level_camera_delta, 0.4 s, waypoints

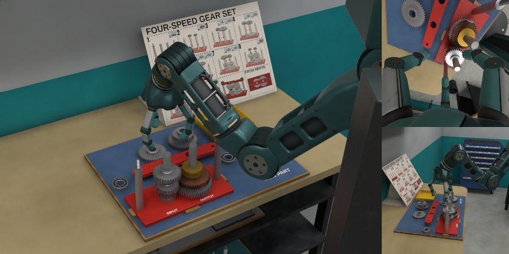R -50 798 1106, 0 100 1, 44 1 -90, 79, tips 0 -47 152, 41 24 152, -41 24 152. Base. Camera 989, 1 58 82, 100 -2 0

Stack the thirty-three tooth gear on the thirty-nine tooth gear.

R510530458499502499501t500500500i500500500m499500500 B500500500
